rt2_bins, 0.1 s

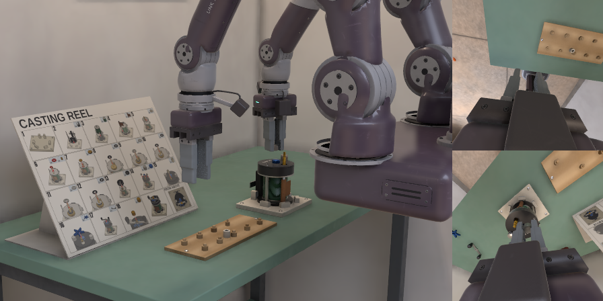R 454 -224 1010, -1 0 -100, 44 90 -1, 17. L 370 190 1033, 0 0 -100, -1 -100 0, 32. Base. Camera -401 1183 1348, 57 -80 -21, -81 -58 1

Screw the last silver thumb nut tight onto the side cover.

0 130 130 123 128 128 132 223 128 128 128 128 128 128 169 128 128 128
